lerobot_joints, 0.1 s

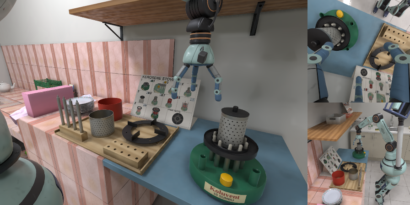R joints 32 23 97 4 54 -112, 424 -262 286, 1 -1 -100, 20 98 0, 132, tips 0 -75 147, 64 37 147, -64 37 146. Torso joints 288. Base. Camera -50 -365 406, 83 45 -32, 48 -88 1
{"j1.pos": 31.6, "j2.pos": 22.6, "j3.pos": 97.2, "j4.pos": 4.4, "j5.pos": 53.7, "j6.pos": -112.5, "grip.pos": 93, "thumb_x.pos": 0.0, "thumb_y.pos": -75.0, "thumb_z.pos": 146.5, "index_x.pos": 64.0, "index_y.pos": 37.1, "index_z.pos": 146.7, "middle_x.pos": -63.9, "middle_y.pos": 36.6, "middle_z.pos": 146.5, "t1.pos": 287.8, "forward.pos": 0.0, "left.pos": 0.0, "turn_left.pos": 0.0}

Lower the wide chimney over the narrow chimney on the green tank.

{"j1.pos": 26.2, "j2.pos": 19.6, "j3.pos": 102.5, "j4.pos": 4.1, "j5.pos": 51.4, "j6.pos": -107.2, "grip.pos": 95, "thumb_x.pos": 0.0, "thumb_y.pos": -76.0, "thumb_z.pos": 146.3, "index_x.pos": 65.2, "index_y.pos": 37.8, "index_z.pos": 146.4, "middle_x.pos": -64.6, "middle_y.pos": 36.7, "middle_z.pos": 146.3, "t1.pos": 287.8, "forward.pos": -0.1, "left.pos": 0.2, "turn_left.pos": 0.0}
